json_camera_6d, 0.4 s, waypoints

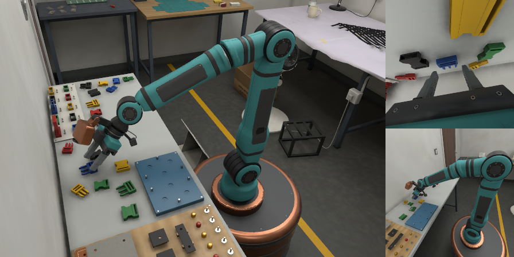R -350 112 1061, -62 77 13, 52 53 -67, 58. Base. Camera 1632, 4 -80 -60
{"arm": {"position": [-0.350, 0.112, 1.061], "rotation": [0.583, 0.345, 0.735, 0.523, 0.533, -0.665], "gripper": 0.058}, "base": [0.000, 0.000, 0.000]}

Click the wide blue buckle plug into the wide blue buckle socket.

{"arm": {"position": [-0.352, 0.128, 1.075], "rotation": [0.584, 0.345, 0.735, 0.524, 0.532, -0.665], "gripper": 0.058}, "base": [0.000, 0.000, 0.000]}
